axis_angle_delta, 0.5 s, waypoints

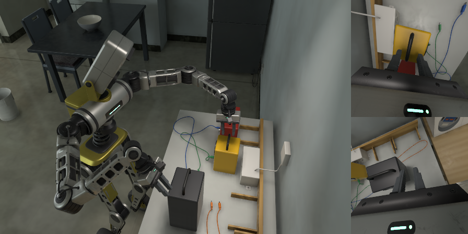R 526 -216 363, 57 8 -82, 15 -99 0, 21. L 572 288 250, 12 -7 -99, -96 -24 -10, 41. Base. Camera 890 -724 1274, -39 64 -66, 86 50 -3

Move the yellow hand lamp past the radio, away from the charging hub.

right position: 0.0 0.0 0.0
left position: 0.1 0.0 -0.5; rotation: 0.10 0.99 -0.13 0.1; gripper: 4.5
base: 0.0 0.0 0.0
